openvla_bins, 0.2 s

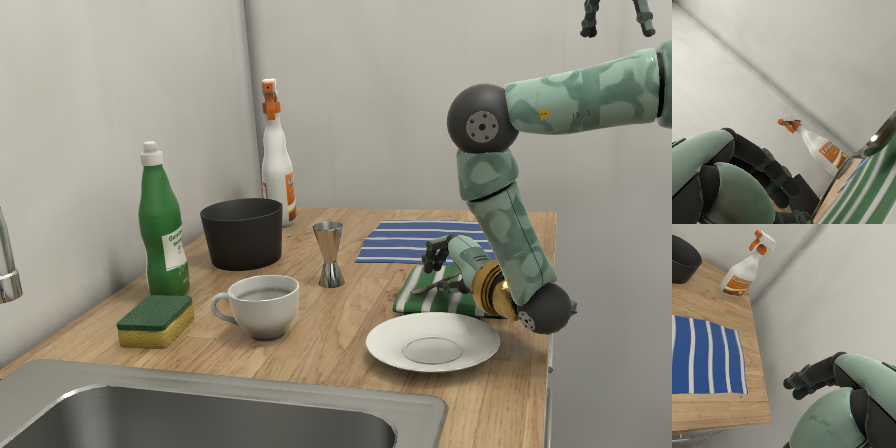R 367 -255 955, 7 96 28, -47 -22 86, 81, tips 13 -10 103, 18 89 104, 3 90 105. L 137 68 960, -38 39 84, 31 91 -28, 14, tips 12 -26 104, 17 -53 105, 3 -53 106. Camera 1297, -7 -96 -29

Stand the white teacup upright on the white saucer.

128 128 128 128 128 128 255 128 128 128 128 128 128 128 128 128 128 128 128 128 128 128 47 128 128 128 128 128 128 128 128 128
